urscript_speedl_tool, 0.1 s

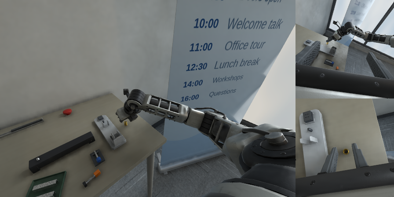R -119 407 465, -36 83 42, 76 0 65, 34. L -332 165 138, 70 19 69, 72 -17 -68, 110. Base. Camera 1207, 0 52 85, 100 0 0

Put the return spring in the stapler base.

speedl(in_tool([-0.043, -0.001, 0.060, 0.00, 0.00, 0.00]), a=5) # right
rq_move(176) # right
speedl(in_tool([0.000, 0.000, 0.000, 0.00, 0.00, 0.00]), a=5) # left
rq_move(0) # left
set_base([0.000, 0.000, 0.00])
